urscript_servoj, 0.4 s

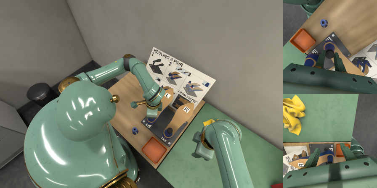R joints 149 53 -122 115 148 -103 147, 449 -260 1029, 1 0 -100, -88 -47 -1, 66. L joints 100 9 -73 112 143 -135 -65, 383 -13 972, 1 0 -100, 61 79 0, 27. Torso joints 229. Base. Camera 200 -222 1622, 27 45 -85, 85 -53 -1
servoj([2.6073, 0.9250, -2.1325, 2.0127, 2.5894, -1.7985, 2.5733]) # right
rq_move(102) # right
servoj([1.7449, 0.1583, -1.2780, 1.9512, 2.4945, -2.3526, -1.1271]) # left
rq_move(192) # left
set_torso([0.229])
set_base([0.000, 0.000, 0.0000])

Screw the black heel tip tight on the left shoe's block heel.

servoj([2.6067, 0.9242, -2.1326, 2.0107, 2.5900, -1.7988, 2.5723]) # right
servoj([1.7293, 0.1525, -1.2671, 1.9477, 2.5036, -2.3757, -1.9876]) # left
rq_move(160) # left
set_base([0.000, 0.000, 0.0002])
